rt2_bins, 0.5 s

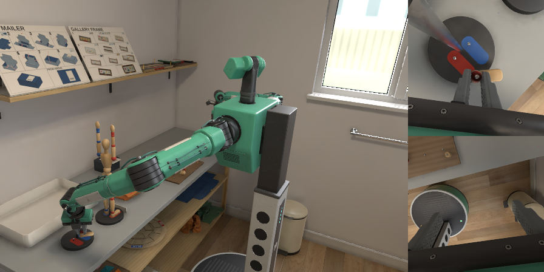R 420 -456 280, 0 0 -100, 0 -100 0, 110. L 489 630 80, 20 -27 -94, -80 -60 0, 16. Base. Camera -449 1342 927, 44 -83 -34, -87 -49 6

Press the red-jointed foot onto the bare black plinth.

0 128 128 128 128 128 128 0 150 140 130 115 118 60 255 128 128 128
